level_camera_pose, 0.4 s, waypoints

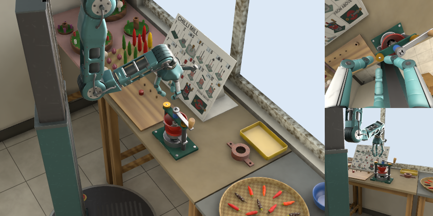R 30 1372 1564, 0 100 1, -45 1 -89, 30, tips 0 -24 152, 20 12 152, -20 12 152. Base. Camera 1590, 0 68 73, 100 0 0
R508843641500600501455501411030t500500500i500500500m500500500 B500500500

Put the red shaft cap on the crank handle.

R491854672500600501470501405032i501500500m499500500
